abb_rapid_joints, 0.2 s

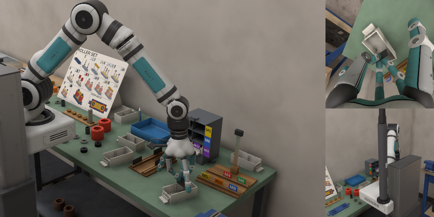R joints 60 33 105 -7 36 -38, 324 -486 81, 0 -13 -99, 96 -29 3, 1, tips 0 -8 146, 93 -30 143, 6 7 147, -6 7 147, -94 -31 143. Torso joints 710. Base. Camera -656 -1261 852, 69 61 -38, 68 -73 4
MoveAbsJ [59.8,32.6,105.1,-6.5,36.1,-38.0], vmax, fine, tool0;
g_MoveTo 1.5;
Set_thumb [0.0,-8.1,145.9];
Set_index [93.5,-30.2,143.1];
Set_middle [6.2,6.6,147.4];
Set_ring [-6.3,6.6,147.3];
Set_little [-93.8,-30.5,142.7];
Set_torso [710.4];
Set_base [0.0,0.0,0.0];

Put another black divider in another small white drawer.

MoveAbsJ [59.9,32.6,105.3,-6.5,35.7,-38.3], vmax, fine, tool0;
g_MoveTo 0.0;
Set_thumb [0.0,-2.1,142.3];
Set_index [93.4,-30.3,142.5];
Set_middle [0.3,0.9,142.6];
Set_ring [-0.3,0.7,142.4];
Set_little [-94.6,-30.7,142.9];
